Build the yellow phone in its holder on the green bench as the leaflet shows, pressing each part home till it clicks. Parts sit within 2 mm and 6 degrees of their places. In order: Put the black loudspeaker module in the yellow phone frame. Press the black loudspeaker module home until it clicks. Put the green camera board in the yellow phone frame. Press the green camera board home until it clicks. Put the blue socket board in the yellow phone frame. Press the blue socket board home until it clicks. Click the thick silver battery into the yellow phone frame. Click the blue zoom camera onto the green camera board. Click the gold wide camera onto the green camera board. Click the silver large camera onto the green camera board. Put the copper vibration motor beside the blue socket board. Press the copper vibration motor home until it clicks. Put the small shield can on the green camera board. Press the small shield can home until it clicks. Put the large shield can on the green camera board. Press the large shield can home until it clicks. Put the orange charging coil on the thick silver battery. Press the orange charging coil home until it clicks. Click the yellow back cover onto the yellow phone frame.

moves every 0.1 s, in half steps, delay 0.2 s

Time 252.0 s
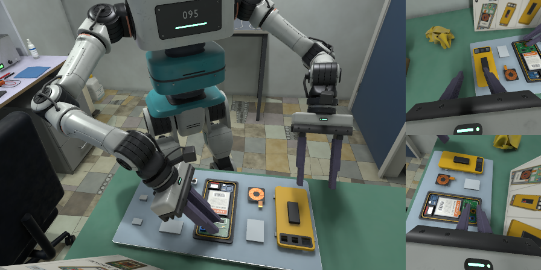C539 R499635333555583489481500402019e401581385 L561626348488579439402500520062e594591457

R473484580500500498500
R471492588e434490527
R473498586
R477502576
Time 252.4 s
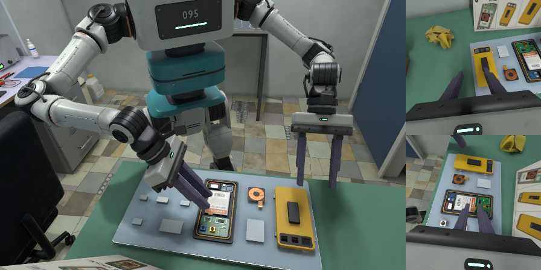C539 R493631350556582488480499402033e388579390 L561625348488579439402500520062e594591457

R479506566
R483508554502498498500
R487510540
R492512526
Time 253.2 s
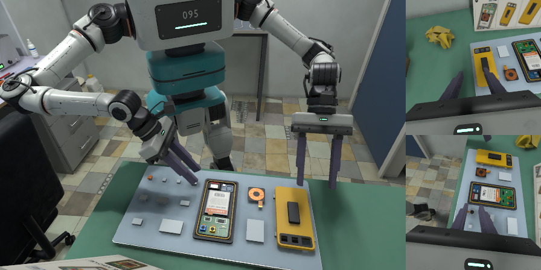C539 R487634369557582489481500402033e377578397 L561626348488579439402500520062e594591457

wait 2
R500508500
R500516502500500500492
R500520502
R500518500500500500489
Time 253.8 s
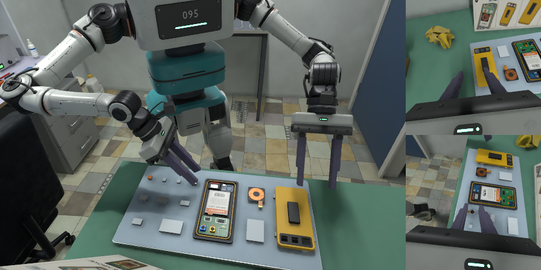C539 R488636369557582489481500402033e377579397 L561625348488579439402500520062e594591457

R500514498
R500508500
hold
hold
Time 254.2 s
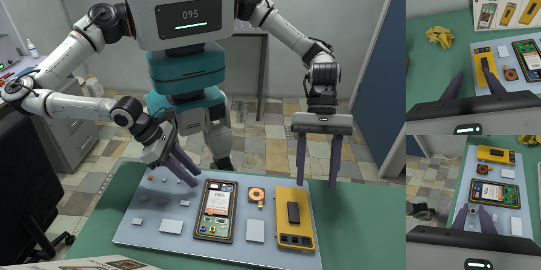C539 R488639369557582489481500402033e377580398 L561625348488579439402500520062e594591457

R500502500
R500502500500500500496
R500500500
R500500500500500500482
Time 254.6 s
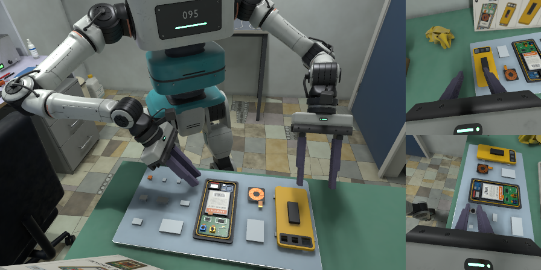C539 R488639369557582489481500402017e377580398 L561625348488579439402500520062e594591457

hold
hold
hold
R502488498
R504476494
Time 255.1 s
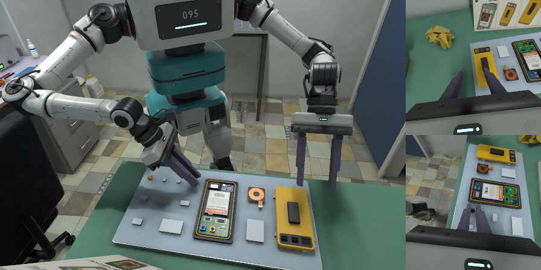C539 R488639369557582489481500402016e377580398 L561626348488579439402500520062e594591457

R512470476
R521470452
R533476430
R541482415
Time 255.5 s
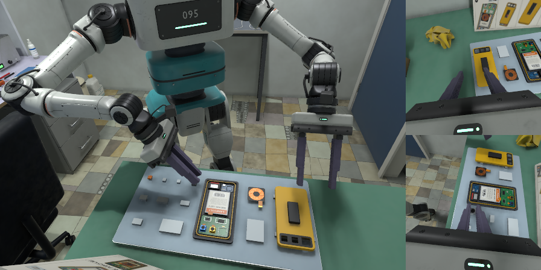C539 R489634365557582489481500402016e381579395 L561625348488579439402501520062e594591457

R543490409498502500500
R541498409
R537506420
R531512430
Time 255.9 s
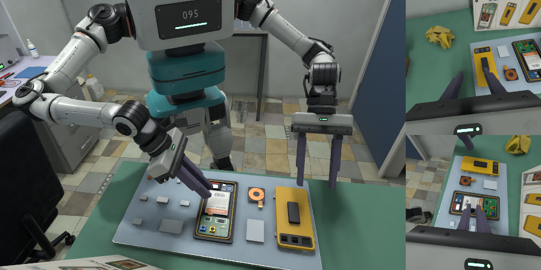C539 R498631346557582490481501402016e395580387 L561626348488579439402501519062e594591457

R523516444
R517518458
R510518476
R504516488
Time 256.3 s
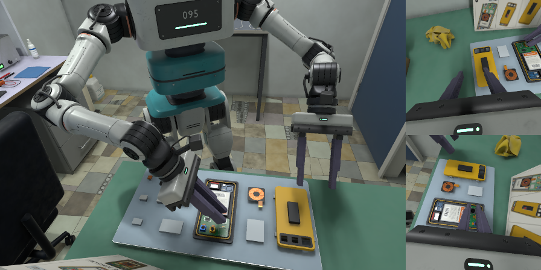C539 R504633332557582489481501402016e407580384 L561626348488579439402501520062e594591457

hold
R502504500
hold
R500500500
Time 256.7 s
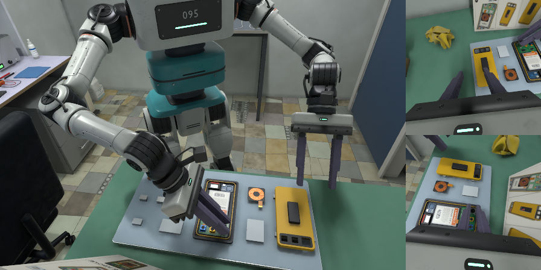C539 R505636329557582489480500402016e408581384 L561625348488579439402500520062e594591457

hold
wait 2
R498506500
R498510500
R498512500
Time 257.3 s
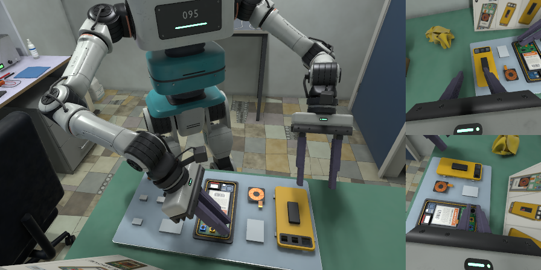C539 R505636329557582489480500402016e408581384 L561626348488579439402500520062e594591457

R500510500
R500512502
R498514502
R496516502
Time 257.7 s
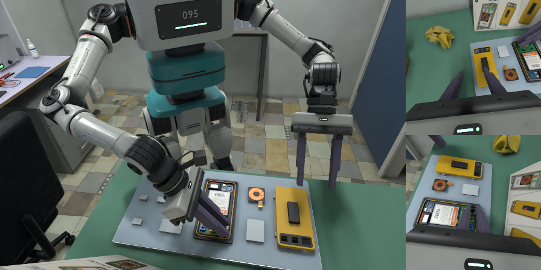C539 R505639330557582488480500402016e408582384 L561626348488579439402500520062e594591457

R496520504
R496524504
R494528504
R496528504
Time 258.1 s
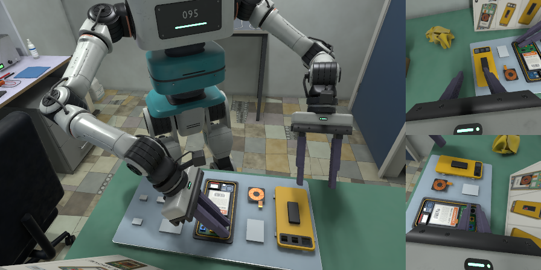C539 R505639330558581488480499402016e407583384 L561625348488579439402501520062e594591457

hold
hold
R498514502
R500504500504498504510
R500502500502498504508
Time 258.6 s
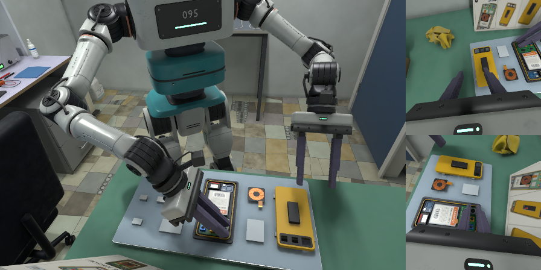C539 R505639330558580488480499402016e408583384 L561625348488579439402501520062e594591457

R500500500500500502500
hold
hold
hold
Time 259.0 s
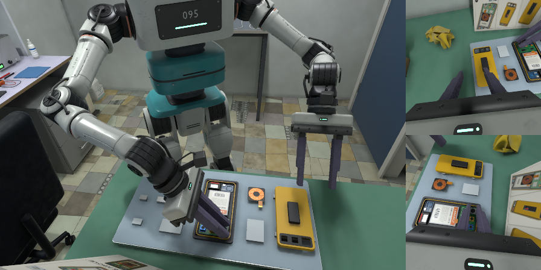C539 R505639330557582489481500402026e408582384 L561626348488579439402500520062e594591457

hold
hold
R498490500
R496478504500504500504
R486474510500512500500
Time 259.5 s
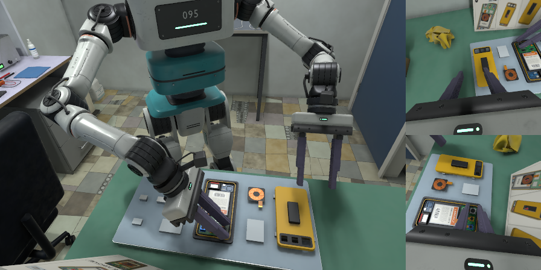C539 R505639330557582489481500402024e408582384 L561625348488579439402500520062e594591457

R476476518500520500500
R466480526500528502500
R460484533502534502500
R458490535502536500500
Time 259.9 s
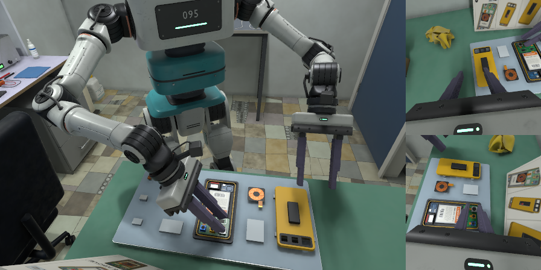C539 R501633333555582482469500405028e399580386 L561625348488579439402500520062e594591457

R458494535502538500500e456490515
R458494533502538502500e464490512
R456492533502536502500e470498514
R456496535502536502500
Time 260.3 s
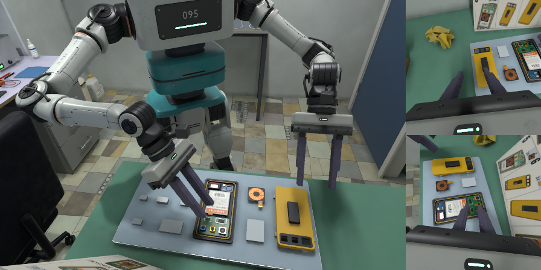C539 R492631340547582468444500417028e389579389 L561626348488579439402500520062e594591457

R456498535502538502500
R456498535502538500500
R456500535502536500500
R456500535502536502500
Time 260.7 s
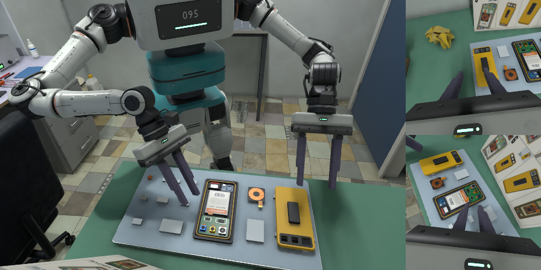C539 R482630348535583457423500437028e384580393 L561626348488579439402500520062e594591457

R456502535502538502500
R456502535502538502500
R456504537502536502500
R456504537502536502500
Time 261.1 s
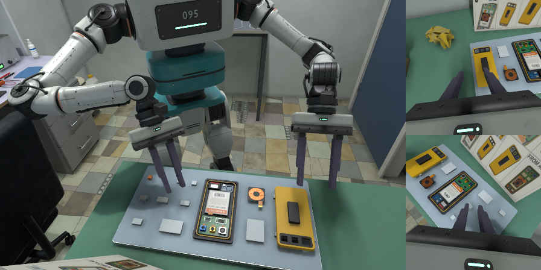C539 R472630356522584450408500461028e383582394 L561625348488579439402500520062e594591457

R456506537502538502500
R456506535502536500500
R458506535502534500500e506502498
R462508530502532502500e510492490
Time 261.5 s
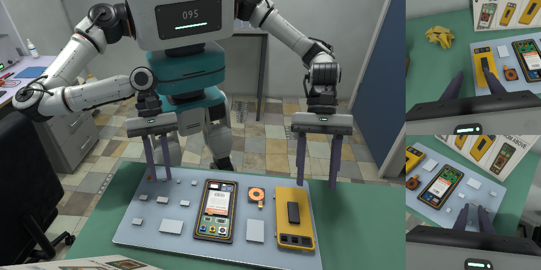C539 R463631365507584446401500489028e384586396 L561626348488579439402500520062e594591457

R468508526502528502500e510492490
R474510522502522500500e506494494
R480510518502516500500e504496496
R486510512502512502500e504496494
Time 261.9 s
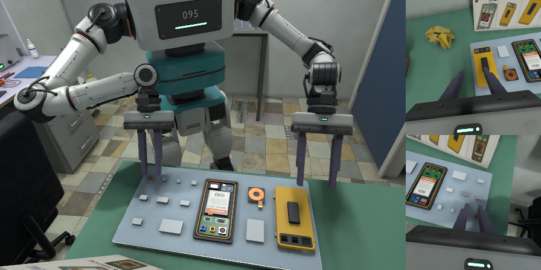C539 R454633372494585447401501513028e385584394 L561626348488579439402500520062e594591457

R492510506e504496498
R496506502500504500500e500496498
R498502502500502500500
hold
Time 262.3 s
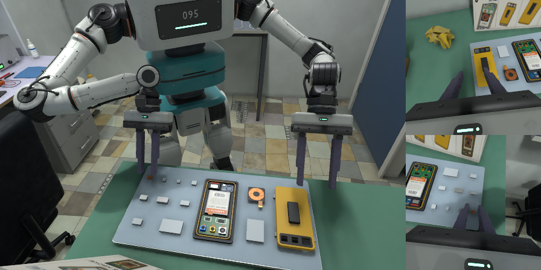C539 R452634374490585448402500519028e385583394 L561625348488579439402500520062e594591457

hold
hold
R500508500
R502518500500498500492e498496500
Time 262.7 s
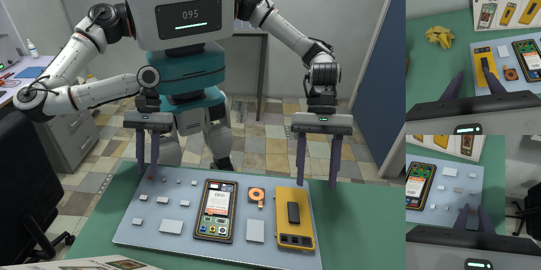C539 R452634374490585448402500519028e386583393 L561626348488579439402500520062e594591457

R500520500e498492498
R500518500500500500489e498492496
R500514500e500492496
R500508498e500492496
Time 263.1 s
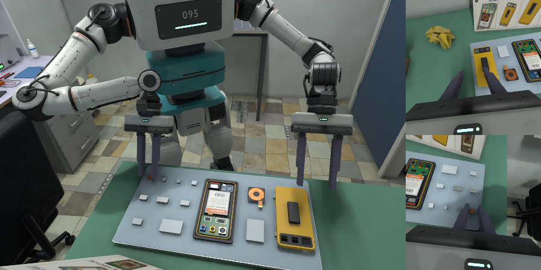C539 R452638374490585448402500519019e385582393 L561626348488579439402500520062e594591457

R500504500e500496498
hold
hold
R500500500500500500496
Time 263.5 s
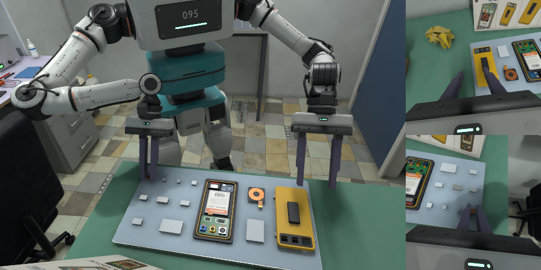C539 R452640374490585448402500519017e385581393 L561625348488579439402500520062e594591457

hold
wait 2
R500500500500500500496
hold
hold
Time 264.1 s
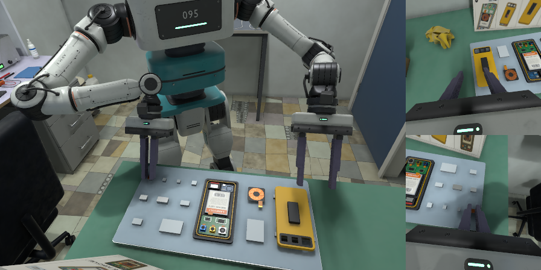C539 R452640374490585448402500519011e385581393 L561625348488579439402500520062e594591457

hold
R502490500
R506480500e508482486
R522472496e528468472
R542470489e549464461
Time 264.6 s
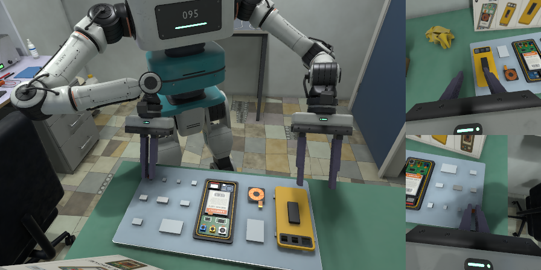C539 R453637374490585448402500519011e386579391 L561626348488579439402501520062e594591457

R564474485e573458453
R582480483e589450451
R592486481e599446459
R594490481e598452471
